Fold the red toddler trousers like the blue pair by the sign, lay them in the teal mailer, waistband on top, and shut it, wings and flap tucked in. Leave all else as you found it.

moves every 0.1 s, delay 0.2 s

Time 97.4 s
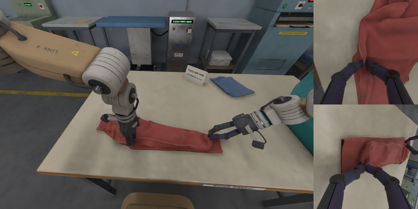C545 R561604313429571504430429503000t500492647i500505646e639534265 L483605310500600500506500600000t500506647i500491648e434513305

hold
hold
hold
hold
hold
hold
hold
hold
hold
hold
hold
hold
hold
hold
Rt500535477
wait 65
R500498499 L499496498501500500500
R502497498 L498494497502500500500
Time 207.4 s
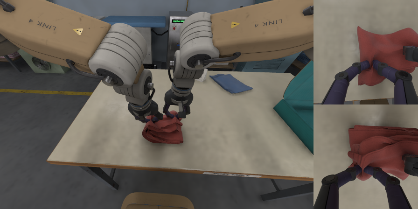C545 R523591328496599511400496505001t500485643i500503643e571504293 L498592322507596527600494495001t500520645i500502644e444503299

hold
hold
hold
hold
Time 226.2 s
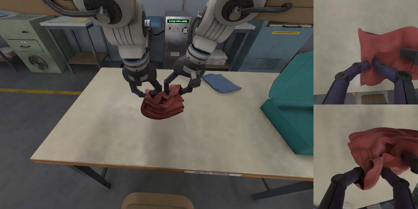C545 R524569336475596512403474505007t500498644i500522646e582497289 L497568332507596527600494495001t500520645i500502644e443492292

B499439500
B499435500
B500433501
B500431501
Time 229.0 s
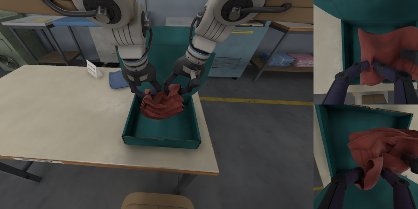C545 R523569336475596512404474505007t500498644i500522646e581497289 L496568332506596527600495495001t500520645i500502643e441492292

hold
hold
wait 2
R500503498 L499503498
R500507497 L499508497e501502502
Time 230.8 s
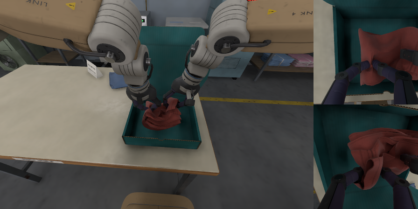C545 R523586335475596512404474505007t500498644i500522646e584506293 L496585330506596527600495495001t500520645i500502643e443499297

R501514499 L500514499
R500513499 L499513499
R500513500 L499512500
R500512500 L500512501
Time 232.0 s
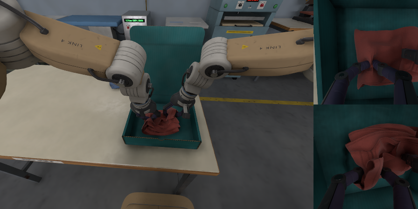C545 R524603337475596512403474505007t500498644i500522646e583516297 L496601332507596527600494495001t500520645i500502643e445510303

R500505502 L499505502
R501504502 L499503502
Rt500526482
L499501500
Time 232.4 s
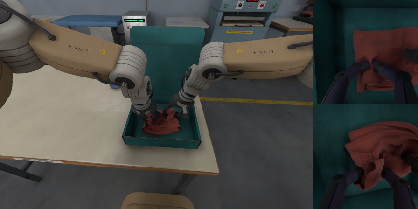C545 R524606339475596512404474505007t500498644i500522645e583518298 L496604334507596527600494495001t500520645i500502643e445512304

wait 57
Rt500525483i500458477
R501500499500500499500t500511491i500470486
R501500499500500498500t500486500i500494498
R502500499t500473502i500510501
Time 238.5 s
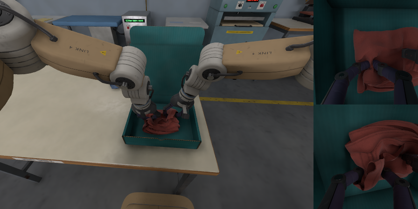C545 R524606339474596512404474504007t500498644i500522645e583519299 L496605335507596527600494495001t500520645i500502643e445513304

R502500499500501498500t500470502i500514502
R502499499500501498500t500474500i500515501
R501500498500500498500t500482500i500511501
R502501498500500498500t500487500i500507500
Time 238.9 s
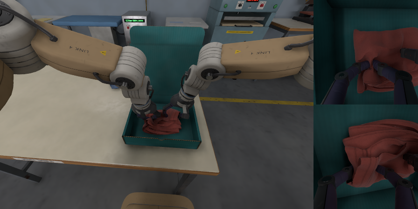C545 R525606339477596512403476505040t500474645i500530647e582518298 L496605335507596527600494495001t500520645i500502643e445513304

R502501498500500498500t500490501
R502501498499500498500i500501500
R502500498499501498500t500493502i500499500
R502500498500501498500t500494502i500498500
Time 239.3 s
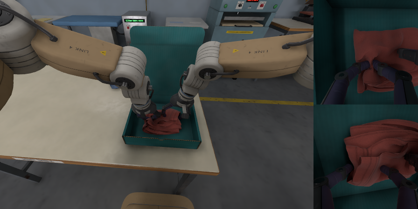C545 R525606339479597512402479505057t500464645i500538647e580517298 L496605335507596527600494495001t500520645i500502643e445513304

Rt500496502i500497500
R502501498500500499500t500497501i500497500
R502501499500500499500t500498501i500496500
R502501499500500499500t500498501
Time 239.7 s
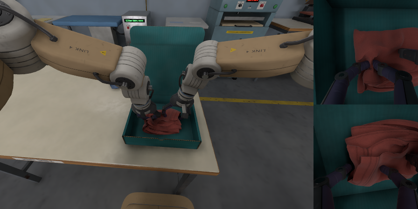C545 R526606339482598512402481506057t500463646i500537647e579517298 L496605335507596527600494495001t500520645i500502643e445513304

R501501499500500499500t500498501i500496500
Rt500498501
R501500499i500496499
Rt500499500
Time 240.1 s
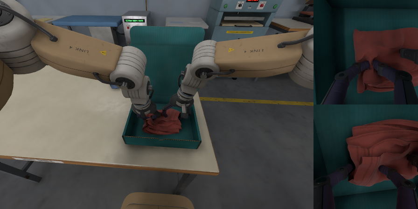C545 R526606339484598512402483506054t500464646i500535647e578517298 L496605335507596527600494495001t500520645i500502643e445513304

hold
Rt500499500
Rt500499500i500498500
hold
Rt500500501
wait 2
Rt500501500 Lt500471486i500533473
Lt500479491i500521484
Lt500495498i500493499
Rt500500499 Lt500507501i500473503
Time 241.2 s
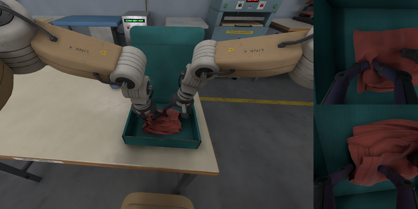C545 R526606339484598512402483506050t500466647i500533646e578517298 L496605335507596527600494495001t500520645i500502643e445513304

Ri500499500 Lt500510501i500469503
Rt500501499 Lt500512502i500470503
Rt500501500 Lt500509502i500483501
Lt500507501i500496500
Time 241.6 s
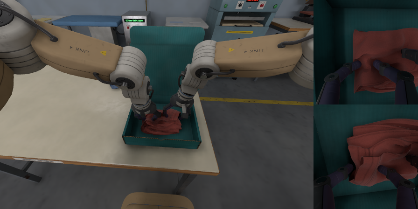C545 R526606339484598512402483506050t500466646i500533646e578517298 L496605335507596527600494495030t500525645i500478646e445513304

Lt500503501i500502500
Ri500499501 L500500499t500495499i500511498
Lt500487497i500519495
Lt500483495i500523492
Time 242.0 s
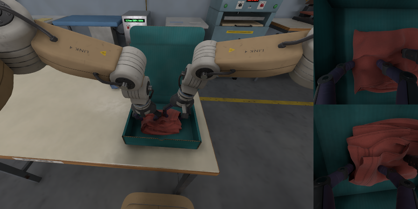C545 R526606339483598512402483506050t500466646i500533646e578517298 L496605335507596527600494495043t500530646i500470646e445513304

L499500498t500488497i500514496
Ri500499500 Lt500494499i500504500
L498500499t500498501i500497503
Ri500499499 Lt500499501i500495503
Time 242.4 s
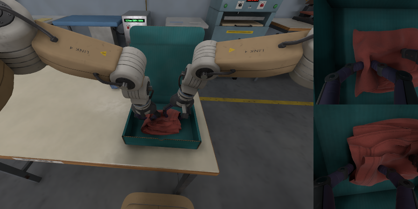C545 R526606339483598512402483506050t500467646i500533647e578517298 L496605335507596527600494495011t500517643i500490641e445513304

L498500499t500499501i500495503
Lt500499501i500496502
L498500499t500500501i500497502
Li500498501
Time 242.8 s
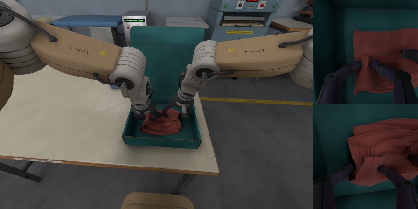C545 R526606339483598512402483506050t500467646i500533647e578517298 L496605335507596527600494495017t500519645i500485645e445513304

Lt500499500
Rt500500501
Ri500498500 Li500499500
hold
hold
Lt500499500
Li500499500
Rt500499500
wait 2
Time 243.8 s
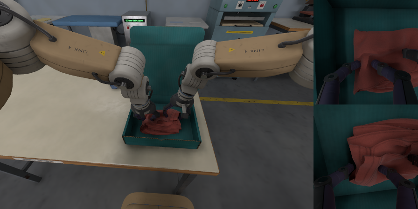C545 R526606339484598512402483506050t500467647i500533647e578517298 L496605335507596527600494495021t500520646i500481646e444513304

R500497498t500499499 L499498499
R500493498 L499495499
R500490499 L500492498
R500488498 L500489498
R499486497i500500499 L500487498
R499484497t500501501i500501500 L500486497
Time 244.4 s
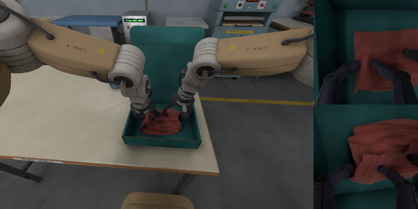C545 R526604339483598512402483506050t500466646i500532647e578515298 L496604335507596527600494495022t500520646i500481646e444512303

R500482498 L500484497
R501482498 L499483497t500510500i500491501
R502481497501500500500 L497481497500500501500
R504481495502499499500 L495481496e499486493
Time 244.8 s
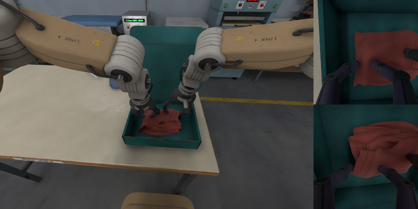C545 R526598338483598512402483506050t500466646i500533646e579512296 L496598334507596527600494495021t500519646i500481646e444508302

R509479494503499498500 L491480496500500502500e496485493
R513479492503500498500 L487479495500500502500
R516479492503500499500 L484478495500500502500i500499500
R518480491503499499500 L482479495500500502500
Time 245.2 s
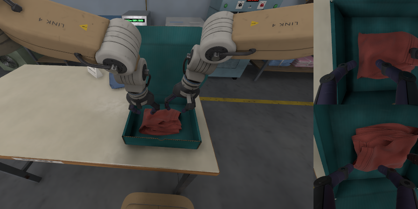C545 R528590337484598514401484504050t500467647i500533647e581507294 L493591333505596528600496495039t500529646i500473647e442502299

R520481491503499498500e517485488 L481480495
R520482491503500498500 L481481495500501502500
R517484492502500499500 L483484495
R515486493 L486486496
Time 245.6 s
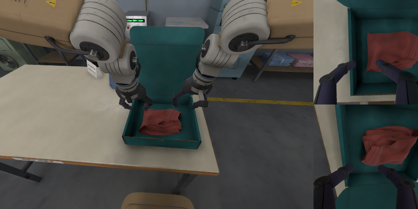C545 R536582334486597519401485503050t500467647i500533647e589500290 L486582331503596528600498495040t500529646i500472647e435497296

R509491496 L491491498
R503497498500500499500 L496496499
R500499499
hold
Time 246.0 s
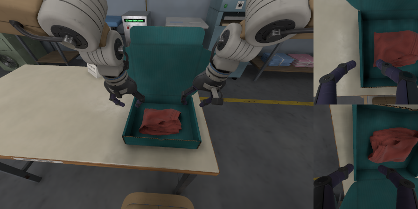C545 R542577332487597521401486503050t500467647i500533647e595497286 L480577330502596528600499494040t500529646i500472647e430494294

hold
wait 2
L501498499
hold
hold
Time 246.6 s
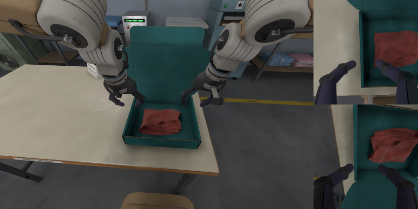C545 R542577332487597521401487503050t500467647i500533647e594497286 L480577330502596528600500494040t500529646i500472647e430494294

hold
R489504498500500499500t500513500i500488500 L510505496t500496500i500505500
R477509498499501497500 L519511494499500500500
R472511499499501496500t500513499i500488500 L523514493t500496500i500505500
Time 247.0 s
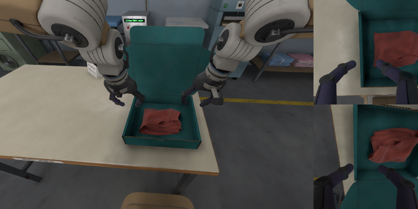C545 R542577332488597521401487503049t500467647i500533647e594497286 L481577330502596528600500494040t500529646i500472647e431494294

R473511499499501496500i500495500 L521514494t500496500i500505500
R476511498499500497500t500502500i500499500 L520513494499500500500t500496500i500504500
R478512498499500497500t500505499i500493498 L518513494t500496500
R482512499500501497500t500501500i500499500 L515512494i500505499
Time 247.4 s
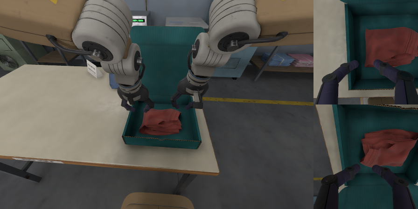C545 R531582332493598519400492504023t500481646i500521647e582499290 L490583328502596526600500494028t500523646i500478647e439497296

R485512499500501497500t500504498i500493498 L512513495500500500500t500492498i500513496
R490512498499501496500t500498501i500500501 L509513496499500500500t500498500i500504499
R494512498 L506513497t500500501i500497501
R497513498500500498500t500497501i500502501 L503512498
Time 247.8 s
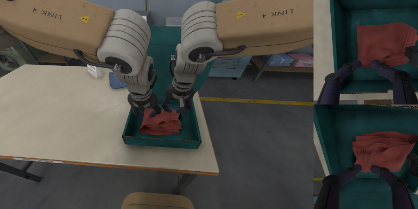C545 R524588332498598518400497505016t500484645i500517646e571502292 L496589326501597525600500494014t500517645i500486645e446500298

R499513498 L501513498
R500514497e497507503 L500514498t500501500
R500515498 L500513498
R500514498 L500513498
